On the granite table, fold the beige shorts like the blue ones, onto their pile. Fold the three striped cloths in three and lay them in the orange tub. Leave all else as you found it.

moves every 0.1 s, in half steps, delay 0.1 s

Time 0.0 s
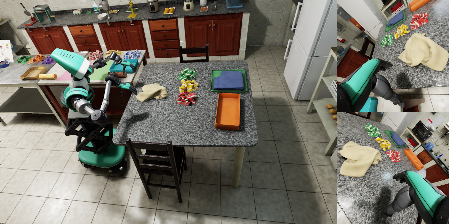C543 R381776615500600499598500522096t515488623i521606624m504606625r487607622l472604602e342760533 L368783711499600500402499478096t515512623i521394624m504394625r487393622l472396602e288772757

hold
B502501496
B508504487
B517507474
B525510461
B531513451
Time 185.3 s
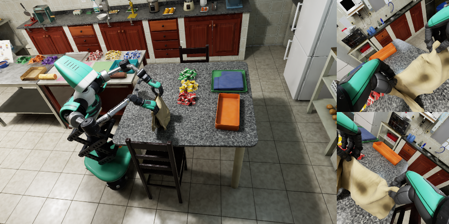C543 R439774551510599514599490502000t517544622i522559626m504557625r487550622l473552609e344740490 L445774594506599484405510529001t517456622i518439625m504442625r488446620l473444609e373744679

R462546506501498504500 L464542506
R462544506 L464542506501500503500
R462544506e481508481 L462544506
R462542506 L462544506e488508523
R460542505 L462544506
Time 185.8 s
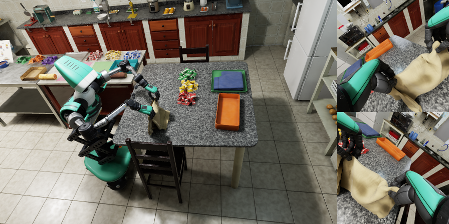C543 R429786552508599515600492503000t517544622i522559626m504557625r487550622l473552609e340743484 L436785595504599484405509529001t517456622i518439625m504442625r488446620l473444609e370749685

R460540505 L460540505
R460542505 L458540504
R458540504 L459540507
R457540506 L459540507
R455538507 L457540506500500500500
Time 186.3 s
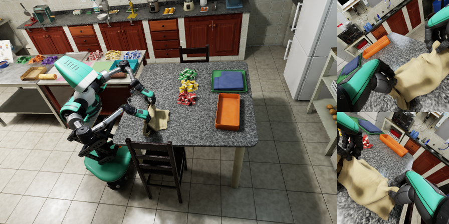C543 R419796553508599515600492503000t517544622i522559626m504557625r487550622l473552609e335747480 L425796596504599484405509529001t517456622i518439625m504442625r488446620l473444609e367752691

R455536507498502499500 L456536505
R453536507499502497500 L453536507499500497500
R451532506e480510484 L450534508
R449532505501500498500e479510486 L450532508499500497500e485510518
R451530506499500496500e479512486 L451530506499498497500e486508516
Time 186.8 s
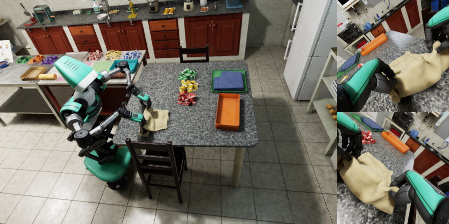C543 R407806555509599514600490502000t517544622i522559626m504557625r487550622l473552609e331751477 L413806598506599484405510529001t517456622i518439625m504442625r488446620l473444609e363757696

R451532506e481516489 L451530506499498496500e488510515
R451532506499500497500e484516490 L450534508
R453536507501500498500e484520490 L452538509501500498500
R457534506e486518493 L458534504
R464532504e489518494 L467532503
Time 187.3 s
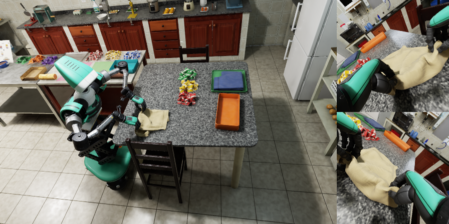C543 R395814557512598514599487502000t517544622i522559626m504557625r487550622l473552609e326755474 L401814600509598483405513528001t517456622i518439625m504442625r488446620l473444609e360760699

R475524504e496512499 L478524503
R489514502500500500500e500506500 L487514502
L496504501
L500500500498500499500
hold
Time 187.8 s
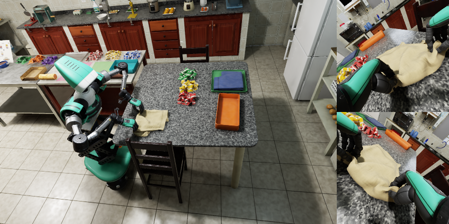C543 R389820558513598515599487502000t517544622i522559626m504557625r487550622l473552609e325758473 L396820600509598483405513528001t517456622i518439625m504442625r488446620l473444609e359762700

L498500499500500500500
hold
L500500500
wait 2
Rt503530483i497475489m501489495 Lt503471484
Rt502521489i498481492m501492496r500502500l499503500 Lt502480491i502517494m500507497r500499501l500499500
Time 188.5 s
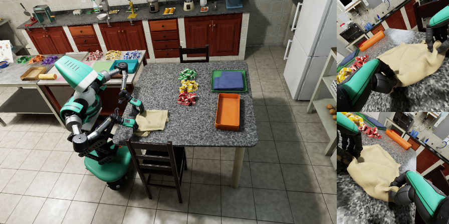C543 R390820557512598515599487502000t517544622i522559626m504557625r487550622l473552609e325758473 L396820600509598483405514528001t517456622i518439625m504442625r488446620l473444609e359762700

Rt499504499i498492497m500497499r500506500l500505500 Lt499497499i502509498m500503499r500497502l500496500
Rt498492502i498498499m500501500r500508500l500507500 Lt498507502i502504499m500501500r499496502l500495500
Rt498491502i498499499l500506500 Lt498508502i501503499
Rt498492501i499499499l500504500 Lt498507502i501502500
Rt499494501i500502500m500502500r500503500l500504500 Lt498508501i500498500m500497500r500495500l500496500
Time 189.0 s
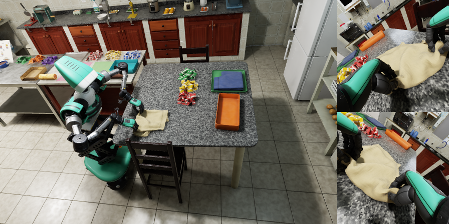C543 R389820557512598515599487502006t515537624i521558625m504558626r487558622l472559609e325758473 L396820600509598483405513528007t516464624i521442625m504442625r487442622l473440609e359762700

Rt500496500i500504500m500503500r500504500l500505500 Lt498507500i500497500m500496500
Rm500503500 Lt500503500
Lt501499499r500499500
Rt500498500i500502500m500502500r500502500l500502500 Lt501501500i500496500m500497500r500497500l500497500
Rt500496500i500504500m500504500r500504500l500504500 Li500496500m500496500r500496500l500496500
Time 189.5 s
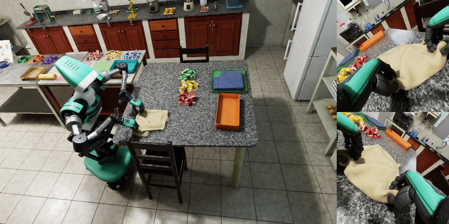C543 R389820557512598515599487502015t515532624i521561625m504561626r487562622l472564609e325758473 L396820600509598483405513528016t515469624i521439625m504438625r487438622l473436609e359762700

Lm500497500r500497500
hold
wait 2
Rt500497500i500503500m500503500r500503499l500502500 Lt500503500i500497500m500497500r500497500l500497500
Rt500496500i500504500m500504500r500504499l500503500 Lt500504500i500496500m500496500r500496500
Ri500503500l500503500 Ll500497500
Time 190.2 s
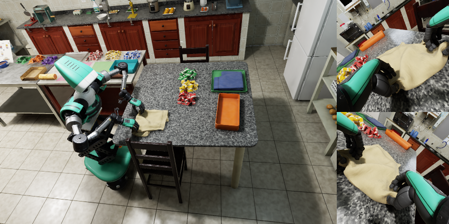C543 R389820557512598515599487502025t515527624i521567625m504567626r487567622l472569609e325758473 L396820600509598483405513528024t515472625i521434625m504433625r487433622l473431609e359762700

hold
Rt501498500i500502500m500502500r500502500l500503500 Lt500503500i500498500m500498500r500498500l500497500
Rt501496500i500504500m500504500r500504500l500504500 Lt500504500i500496500m500496500r500496500l500496500
hold
hold
Rt500498500i500502500m500502500r500502500l500502500 Lt500503500i500498500m500498500r500498500l500498500
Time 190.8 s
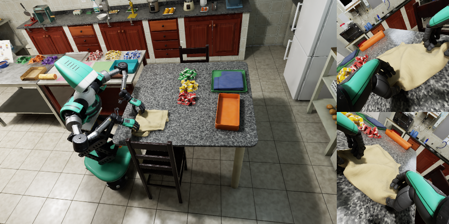C543 R389820557512598515599487502035t515522624i521572625m504572626r487573621l472574609e325758473 L396820600509598483405513528035t515478624i521428625m504428625r487427622l473425609e359762700

Rt500496500i500504500m500504500r500503500l500504500 Lt500504500i500496500m500496500r500496500l500496500
Lm500497500r500497500
R500500500501500498500
R498496499 L500496500
R498484499 L499482502
R499466497 L499464502
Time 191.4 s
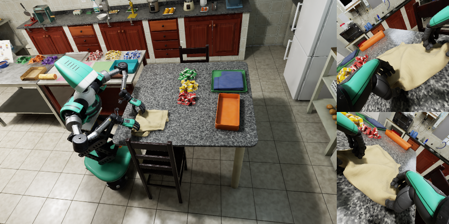C543 R389820557513598515599486502044t515517624i521576625m504577626r487576621l472579609e325758473 L396820600509598483405513528043t515482624i521423625m504424625r487423622l473421609e359762700

R499444496 L499444504
R500430494r500501500l500501500 L502432507501502498500t500501500m500499500r500499500
R506430489496492501500e486466497 L509434516503510499500
R513438488493486502500t500499500i500501500m500501500r500502500 L519442524506518500500t500502500i500499500r500499500l499499500
R529448485493482502500 L537454532509522499500
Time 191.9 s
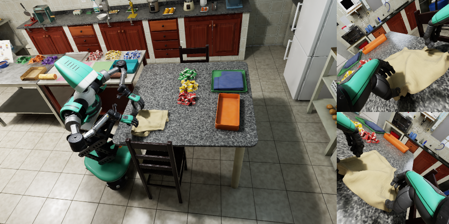C543 R390806556513598514599486504045t515517624i521576625m504577626r487577621l472579609e321753471 L397806602509598483406514531044t515483624i521423625m504423625r487423622l473421609e356757703

R544458484493482502500t500499500i500501500l500501500 L553466536507522498500m500499500r500499500l500499500
R552468485493484502500t500499500 L563474537507520498500l500499500
R554476485494486500500t500499500i500501500 L565480538506518500500i500499500
R556482486494488500500 L565484538504516499500e492490506
R556484486496490499500t500499500m500501500l500501500 L565486538504514499500m500499500r500499500l500499500
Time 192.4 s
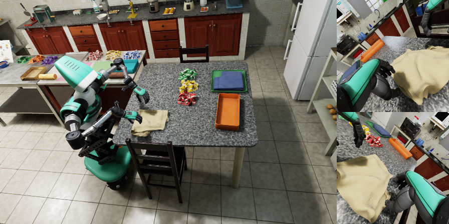C543 R400796552510599509597488519047t515516624i521578625m504578626r487578621l472580609e322748472 L410798611507599488413512548047t514484624i521422625m504422625r487422622l473420609e351754707

R555486488496490499500 L568488537505512498500
R556490486496490501500 L566492536505512498500
R558492487496490501500 L568494537503512499500
R557492489498492499500t500499500i500501500r500501500e527490518 L568494537503512499500t501501500
R557494489496492499500 L568494537504510499500
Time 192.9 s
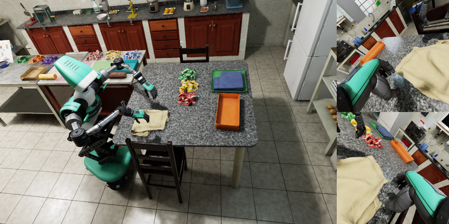C543 R415793548509599506595490529048t515515624i521578625m504579626r487578621l472581609e329747476 L427795621506599491420511559047t514484624i521422625m504421625r487421622l473419609e352753706

R558494487496492499500m500501500l501501500 L566496536505510498500i500499500r500499500l500499500
R558496487496492499500 L566496534503510497500t500501500e524496479
R555496488498494499500 L564498534503508499500
R544498490498496499500 L553496530503506499500
R530498494498496499500 L535500521503506499500
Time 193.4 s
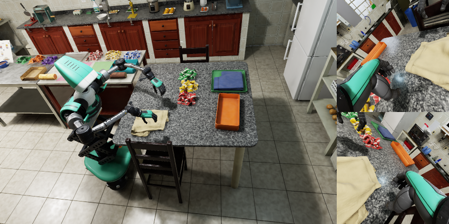C543 R430792545509600504593491536050t515515624i521579625m504579626r487579621l473582609e337746482 L445794630506600493425509566049t515485624i521421625m504421625r487420622l473418609e358753701

R514498496 L517498510
R504498499
hold
hold
R504510508499506502500 L497496508498500499500
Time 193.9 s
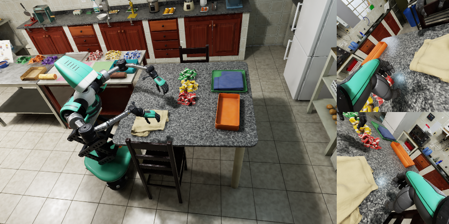C543 R435792544509600503592491537050t515515624i521579625m504579626r487579621l473582609e339746484 L449794633507600494427509568049t515485624i521421625m504421625r487420622l473418609e360753699

R511522517499514502500i500499500m500499500l500499500 L494492517497502497500
R519536530499522504500t500501500 L490486528496504494500
R523546536499528504500r501499500e537496539 L487482538494506494500
R525550538499530504500m500499500l500499500 L485478543492508493500
R523548536499532504500l500499500 L482478545492508493500
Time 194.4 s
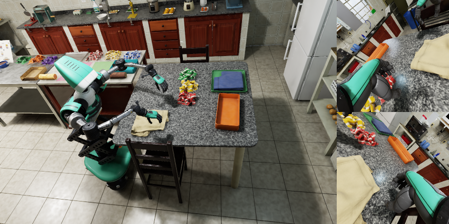C543 R438799549506600502597494524048t515515624i521578625m504579626r487579621l473581609e345746489 L448792638510599491429513569049t515485624i521421625m504421625r487420622l473418609e356754703

R521548531500532506500t500505500i500497500m500498500l500499500 L481476546492508493500
R518544526500532506500t500502500i500498500r500499500 L483474549492508493500
R513542522499532504500t500505499i500497499m500498499l500499500 L482474551492508493500
R510540519499532504500t500499500i500501500 L481474553491508495500
R505540515499524504500i500501500 L480472557488508492500
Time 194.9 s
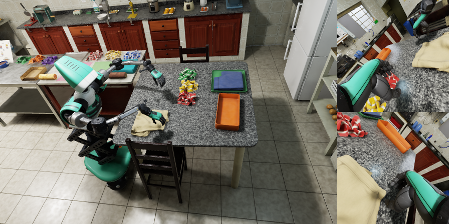C543 R443810556502600501600498499043t515518624i521576625m504577626r488578621l473580609e354749501 L444786649515597484435522573049t515485624i521421625m504421625r487420622l473418609e346755710

R504538512499514502500m500501500 L479470560485510488500
R503536510500508500500 L478470562483512488500
R502532507e506508513 L478468562483512488500
R501528504500504500500 L478470562483512488500
R501524503500506500500 L479472560483512490500
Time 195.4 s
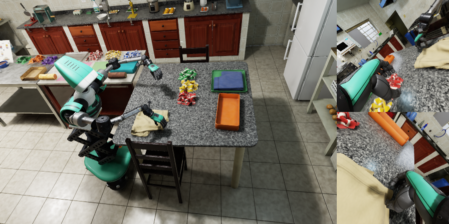C543 R444821560499600500598501483044t515517624i521577625m504577625r488577621l473579609e358753508 L439778665523592469445539574049t515485624i521421625m504421625r487420622l473418609e336756715

R501520503 L482476551486510491500
R501514503501502498500 L487482536491506495500
R500506500 L493490519
R498502499500502500500 L498496506498500499500
hold
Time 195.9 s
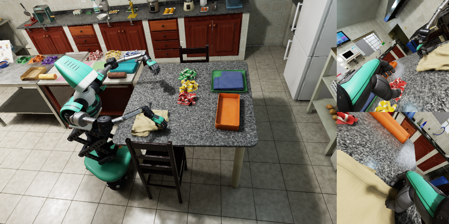C543 R445825560500600501598500480044t515517624i521577625m504577625r488577621l473579609e359755509 L435772676527587458454550573049t515485624i521421625m504421625r487420622l473418609e331756717

hold
hold
R502502501
R504504499
R505504498
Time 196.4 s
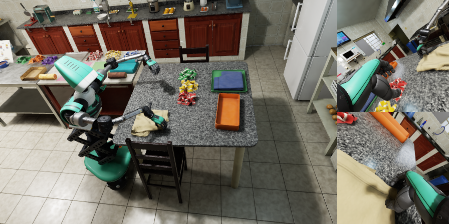C543 R445826560500600500598501479044t515517624i521577625m504577625r488577621l473579609e359755509 L435772676527586458453550573049t515485624i521421625m504421625r487420622l473418609e331756717

R505504498
R504506501
R502506501
R500504500
R498504499t500503500i500498500m500498500r500498500l500498500
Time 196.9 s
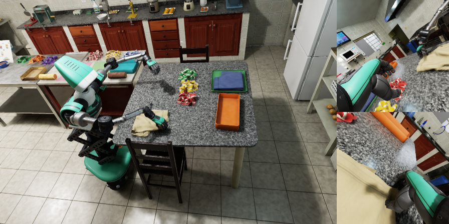C543 R446827560499600500598501479045t515517624i521577625m504577625r488577621l473579609e359756510 L435772676527586458453550573049t515485624i521421625m504421625r487420622l473418609e331756717

Rt500505500m500499500r500494500l500494500
R500502500t501517497i500492499m500496499
Rt500502500i500499500m500500501r500498500l500498500
R500504500t501512498i500493499m500496500r500496500l500497500
R500504500t502517495i500490498m500493499r500496500l500496500
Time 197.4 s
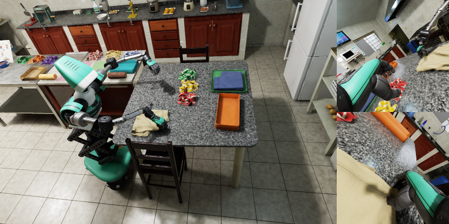C543 R446828560499600500598501479033t515526624i521572625m504574625r488572621l473574609e359757510 L435772676527586458453550573049t515485624i521421625m504421625r487420622l473418609e331756717

R500504500t501513497i500492499m500494499 L498498499
R500504500t500504499i500497500r500496500l500495500
R500504500t499496502m500498500r500495500l500495500
R500506500t499495502i500501501
Rt500495502m500499501
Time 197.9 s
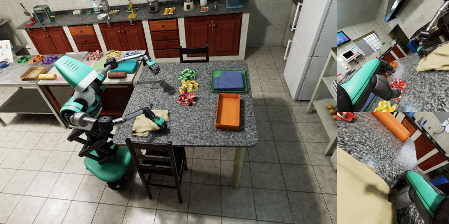C543 R446829560500600500598500479016t516535622i521564624m504568624r488565621l472567609e359757511 L435772676527586458453550573049t515485624i521421625m504421625r487420622l473418609e331756717

R498506499t500495502r500498500l500498500
hold
Rt499494502i500503501r499501500l500501500
Rt499491502i500505501m500502500r499505500l500505500
Rt499489502i500506501m500503500r500508500l500508500
Rt499489501i500506500m500503500
Rt500489501i500505500
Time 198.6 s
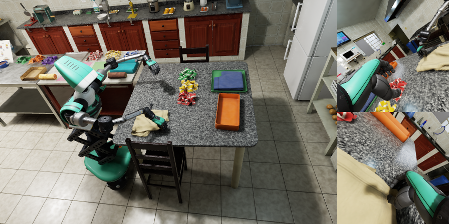C543 R446829560500600501598500479024t515530623i521569625m504570625r487569621l472571609e359757511 L435772676527586458453550573049t515485624i521421625m504421625r487420622l473418609e331756717

R498506499t500489501i500501500
Rt500490501
Rt500497501i500498500m500497500r500498500l500498500
Rt500502501m500499500r500494500l500495500
Rt501515497i500493498m500496498
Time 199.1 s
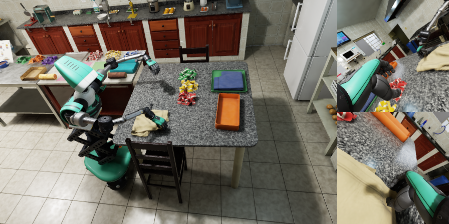C543 R446828560500600501598501479032t515523624i521570625m504569625r488570621l472572609e359757511 L435772676527586458453550573049t515485624i521421625m504421625r487420622l473418609e331756717

Rt500502500i500498500m500499500r500499500l500500499
Rt501508498i500495499m500496499r500497500l500497500
Rt502517495i500490498m500493499r500497500l500496500
Rt504531487i499482494m501489497r500496500
R500506500i499484495m501491497r500497500l500497500
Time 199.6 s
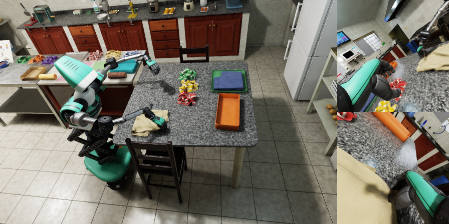C543 R446829560499600500598501479009t516539621i521561623m504563624r488564621l472566609e359757511 L435772676527586458453550573049t515485624i521421625m504421625r487420622l473418609e331756717

Rt502514494i500490497m500493498r500495500l500496500
Rt501507498i500494499m500496500l500496500
Rt500501500i500496500m500497500r500496500l500496500
R500506500t499498501i500497500m500498500r500497500l500496500
Rt499498502i500498500m500498500r500497500
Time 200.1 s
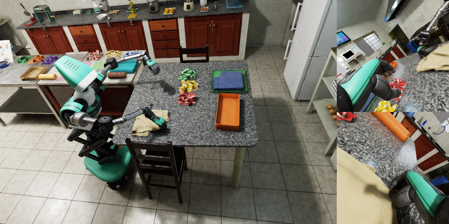C543 R446829560500600500598500479001t516543620i521558624m504560624r488558621l472560609e359758511 L435772676527586458453550573049t515485624i521421625m504421625r487420622l473418609e331756717

Rt499496502i500500501m500499500r499500500l501500500
Rt499492504i500502502m500501501r500503500l501504500
Rt500498501i500500501m500499500r500499500l500499500
Rt501509497i500495498m500496499r500497500
Rt503521491i499488495m500492497r500496500l500496500
R498508499t504528486i499485493m501490496
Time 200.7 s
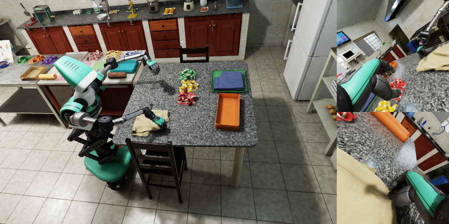C543 R446829560500600500598500479002t516541622i521557625m504559625r487557622l472559609e360757511 L435772676527586458453550573049t515485624i521421625m504421625r487420622l473418609e331756717

R498506499t504528485i499484493
Rt504529484i499483492m501490496r500499500l500499500
Ri499482492l500498500
Ri500481492r500498500
Rt505528484m500491496
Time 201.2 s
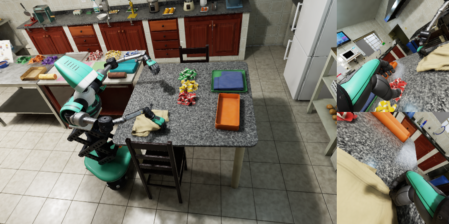C543 R446829560500600500598500479000t515545621i519558624m504556624r487554622l472556609e360757511 L435772676527586458453550573049t515485624i521421625m504421625r487420622l473418609e331756717

Ri500480492l500499500
Rr500499500
Rl500499500
R498504499t504527484m501491496r500499500l500499500
R497492501
R495476502498500499500
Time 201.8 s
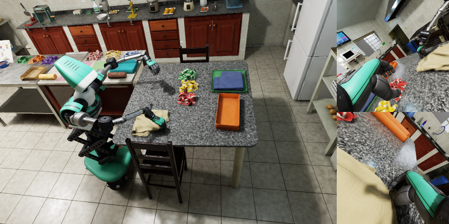C543 R446829560500600500598500479000t516546621i524556625m504554624r487552622l472554609e359757510 L435772676527586458453550573049t515485624i521421625m504421625r487420622l473418609e331756717

R494450504499498497500t504528484i496481491
R491432507499498496500
R491424507499500496500
R490426509497500497500r500499500l500499500e495460496
R490428509497500497500e496460499
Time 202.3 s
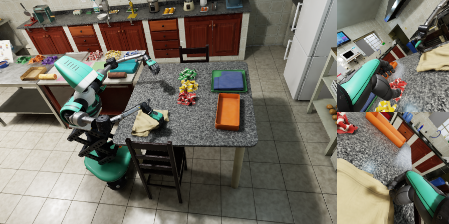C543 R444814562503600500598497479000t516547621i524556625m504554624r487551621l472553609e358752508 L435772676527586458453550573049t515485624i521421625m504421625r487420622l473418609e331756717

R490428511499500496500e493462495
R487428512501500496500
R487426512500500494500
R486426514501500492500
R486428514501502492500
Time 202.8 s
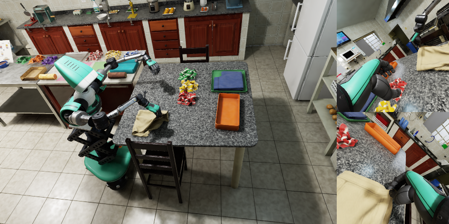C543 R441796565508600499598492480000t516547621i524556625m504554624r487551621l472552609e356743507 L435772676527586458453550573049t515485624i521421625m504421625r487420622l473418609e331756717

R485428518503502492500e493468502
R485430518503500492500e491466501
R484428520501500492500e492470504
R485430518501500492500i495480491e494472504
R484430520501502492500e493470508
